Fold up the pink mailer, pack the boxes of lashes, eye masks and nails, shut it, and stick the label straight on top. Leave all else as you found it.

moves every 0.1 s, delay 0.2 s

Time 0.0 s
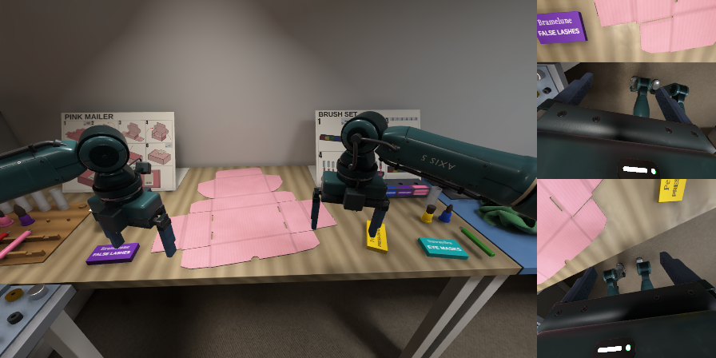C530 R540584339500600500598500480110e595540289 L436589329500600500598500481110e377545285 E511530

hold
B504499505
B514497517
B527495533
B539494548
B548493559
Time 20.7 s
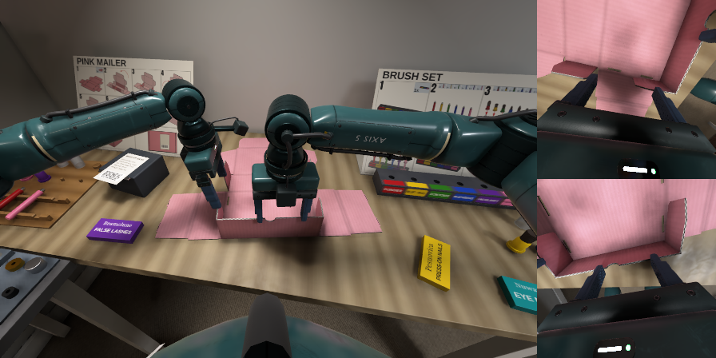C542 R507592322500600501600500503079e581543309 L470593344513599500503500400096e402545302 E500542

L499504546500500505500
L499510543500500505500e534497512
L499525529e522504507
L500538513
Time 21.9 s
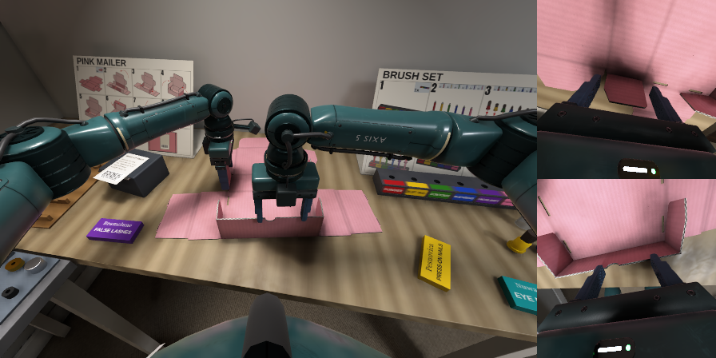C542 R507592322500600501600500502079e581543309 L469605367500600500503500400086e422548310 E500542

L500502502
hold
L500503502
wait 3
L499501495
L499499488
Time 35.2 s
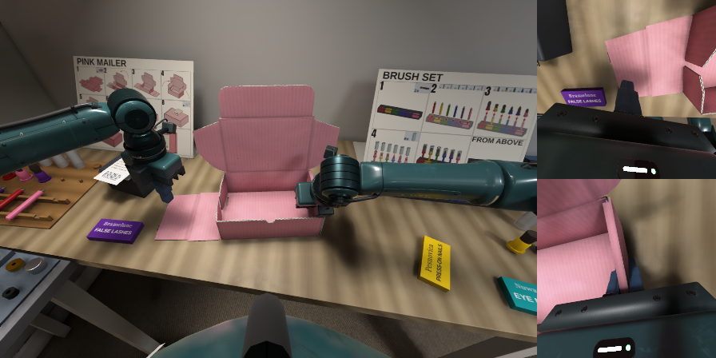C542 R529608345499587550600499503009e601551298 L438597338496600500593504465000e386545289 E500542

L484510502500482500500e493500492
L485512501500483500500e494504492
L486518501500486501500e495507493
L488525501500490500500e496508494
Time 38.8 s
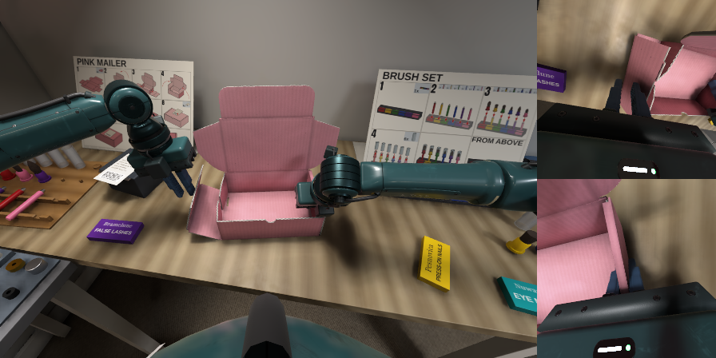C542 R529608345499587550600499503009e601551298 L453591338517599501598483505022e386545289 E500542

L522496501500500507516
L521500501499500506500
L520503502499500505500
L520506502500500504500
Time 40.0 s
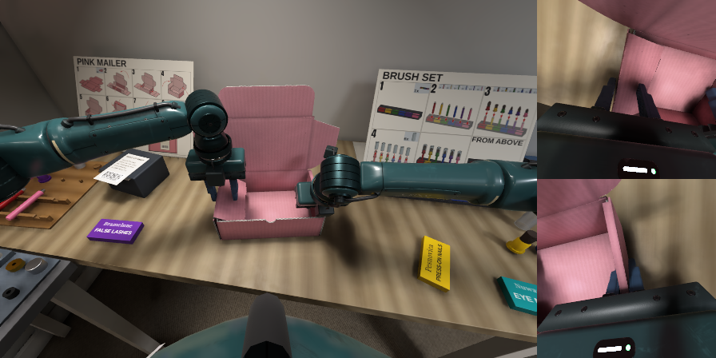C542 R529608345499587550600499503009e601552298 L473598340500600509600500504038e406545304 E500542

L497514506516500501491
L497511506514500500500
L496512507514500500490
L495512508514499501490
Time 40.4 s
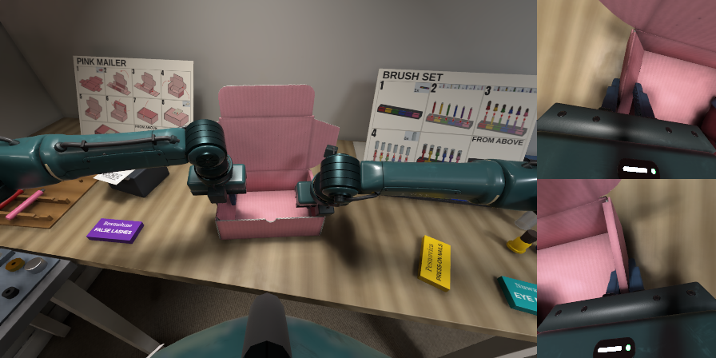C542 R529608345499587550600500503009e601551298 L473603341499595532600500504024e403546303 E500542

L497511507512500501491
L497510506507500500500
L498509505502500500495
hold
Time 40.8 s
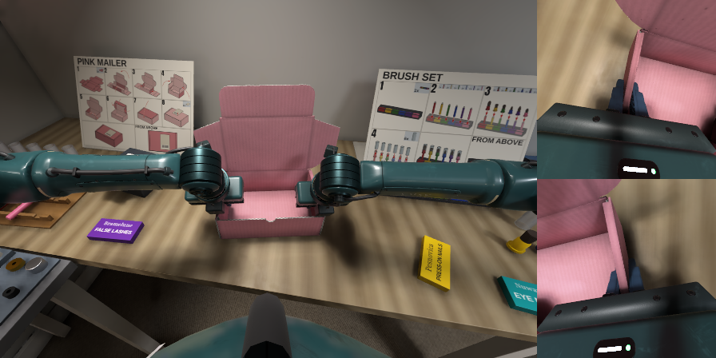C542 R529608346499587550600499502009e601551299 L471605343498587549600500504011e400549301 E500542

hold
hold
hold
hold
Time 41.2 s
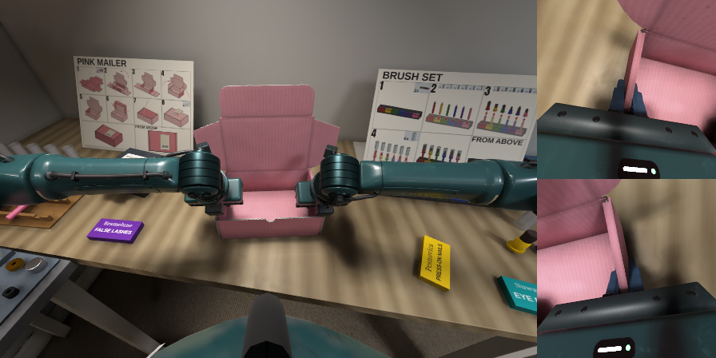C542 R529608346499587550600499502009e601551299 L471605343498586550600500504009e400549301 E500542

L500513504
L500519504
L500523503
L500525502
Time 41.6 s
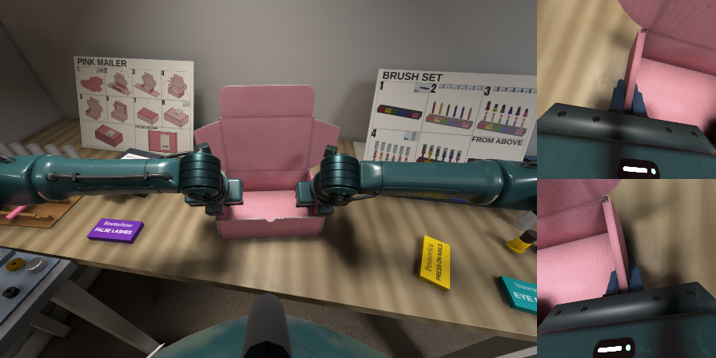C541 R529608346499587550600499502009e601551299 L471606343498586551600500504009e400549301 E500542

L500524502498500499503
L500525502498500499497
L499523502498500500496
hold
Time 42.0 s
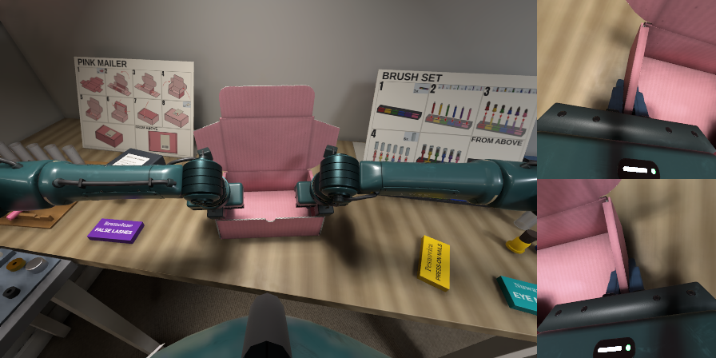C541 R529608346499587550600500502009e601552299 L471609343498586550600500504012e400551301 E500542

hold
hold
L500520503501500500497
hold
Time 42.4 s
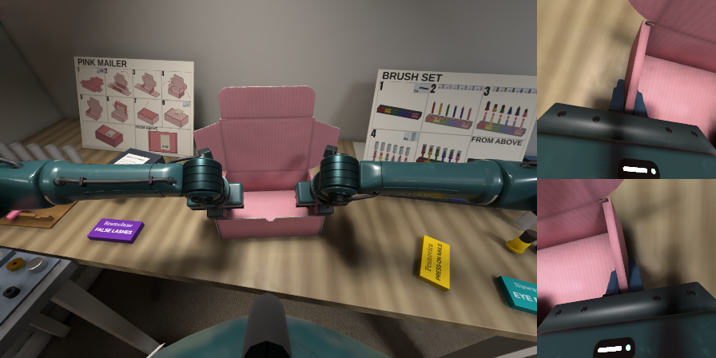C541 R529608346499587550600500502009e601552299 L471609343498587549600500504010e400551301 E500542

hold
R501508502500499500521 L500512503501500499521
R502502502500498500500 L500501502e500496500
R502483498497498500500 L500481497498500500500
R503463493494500500500 L499461492495500500500
R505454491494504501500 L497455490494504501500
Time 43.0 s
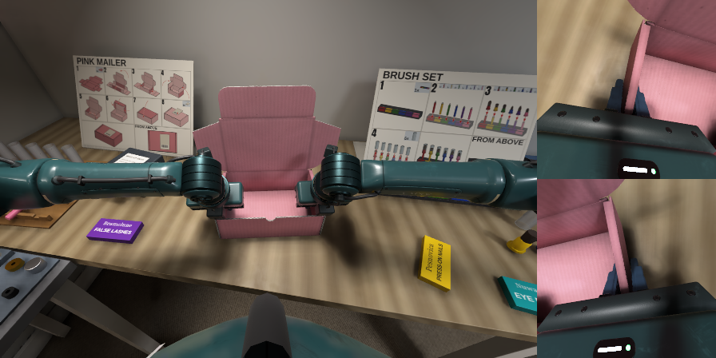C542 R529608345498587549600500504021e601551298 L471609342498588548600500504019e400550300 E500542

R509458492494508501500 L494462491494509502500
R515466493495512502500 L492470494495513503500
R521475493497516503500 L489477496496517503500
R526486489497517504500 L485485497496518504500
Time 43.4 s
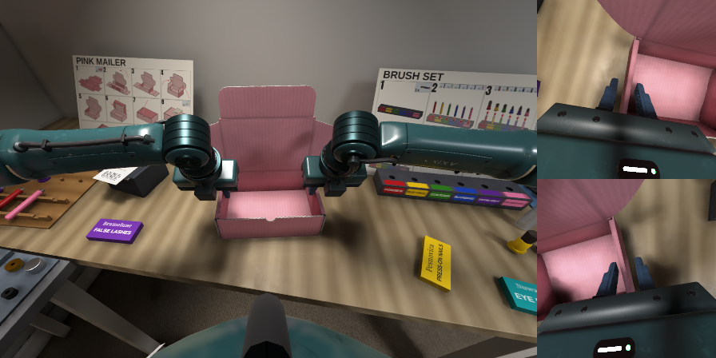C542 R531590341500591541600501498030e603542297 L469592338500592540600501498030e398542299 E500542

R530493485497518504500 L481491496496518504500e483492485
R532498483497518503500 L479495496497518504500
R532500482497518503500 L477498495497518504540
R532501481497518503500 L475500495496518504540
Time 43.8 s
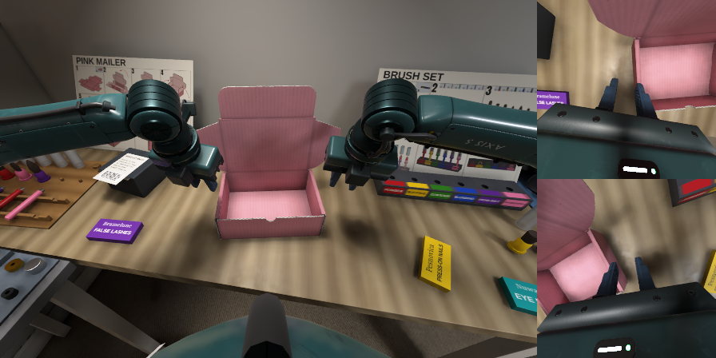C542 R542583336504593536596506473030e610539291 L463584337505594534596506471030e391537293 E500542

R532501481497517503540 L475500495496518504540
R532501482497518503540 L475500495496519504537
R532500482497518503540 L475500495496519504500
R532500481497518504540 L475501495497518504500
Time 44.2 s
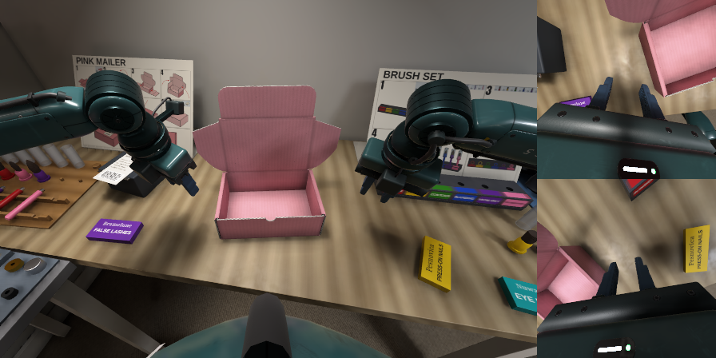C542 R556582328508595530585509448031e620540280 L452583334508596527584509446052e383537285 E500542

R532500481497518504534 L475500495497518504500
R532500481497517503500 L474500495496518504500
R532500482497517503500 L474500494496518504500
R531500482497518503500 L475500494497518504500
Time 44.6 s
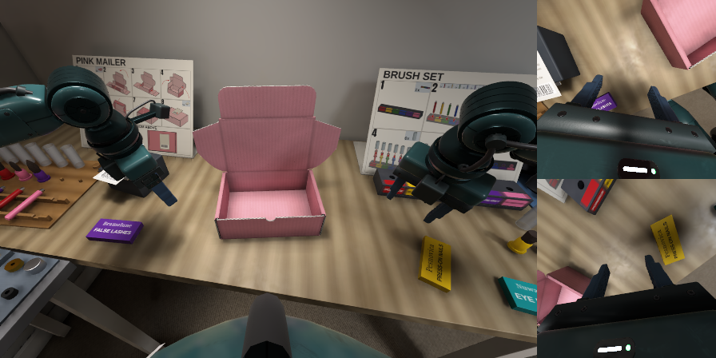C542 R571582319510597524566511426067e628540266 L441583332509598520564510424080e377538277 E500542

R531500481496518503500 L475500495497518504500
R532500481496518503500 L474500495496518504500e494497488
R532500482497517504500 L474500495496518505500
R531500482497517504500 L474499495497518504500
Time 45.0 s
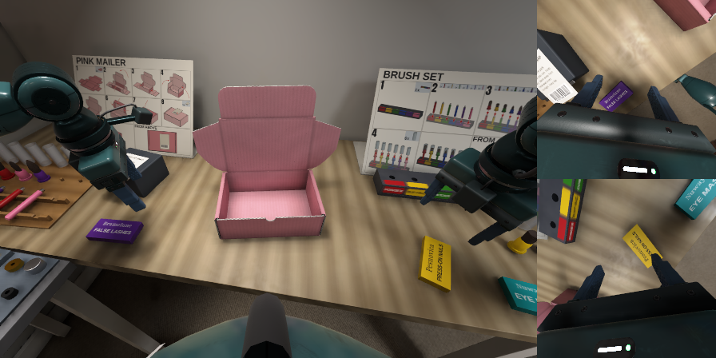C542 R585582311510598516544510411083e632541251 L430583330508599512540508409080e373539271 E500542

R531500481497518503500 L474500495496518504500
R531499481497518503500 L475501495496519504500
R532499482497517503500e500502470 L477503495497518504500
R531500482497517503500e499503473 L480514496498514503500
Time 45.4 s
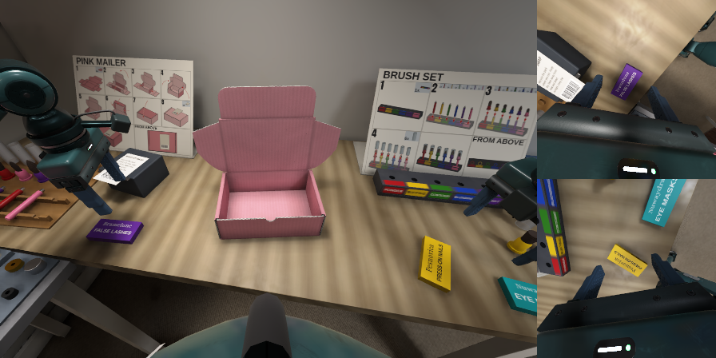C542 R598582302507599510517508402083e634541235 L418583327504600505513504401080e371538267 E500542

R531500482497518503500e498503474 L484524498498509503500
R530500482497518503500e497502476 L491518499499505502500
R529503483497517503500e496501479
R524514486498513502500e497500482 L501500500500500500500
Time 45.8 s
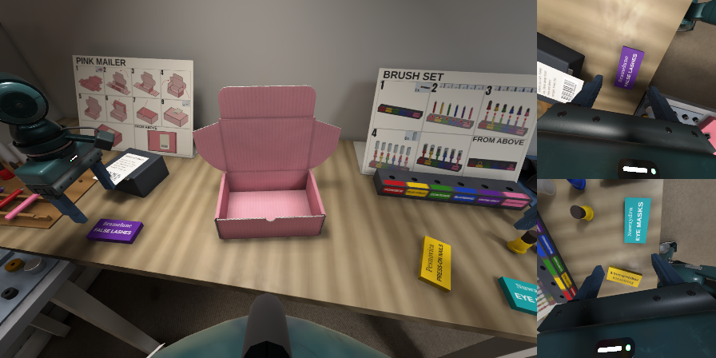C542 R612582294504600504490504401083e633541222 L409589325500600500491500400080e370540263 E500542

R517524490499509501500e497500485
R508518495499505501500 L500500500
R502506498
R500501500
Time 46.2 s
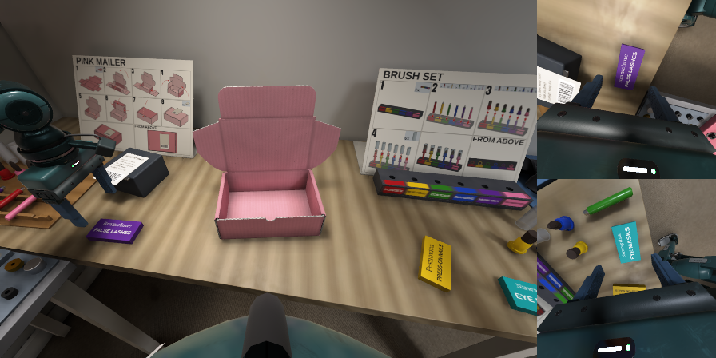C542 R623587288500600500470500405083e631542214 L409590325500600500490500401080e369540263 E500542

hold
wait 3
L500499499
hold
hold
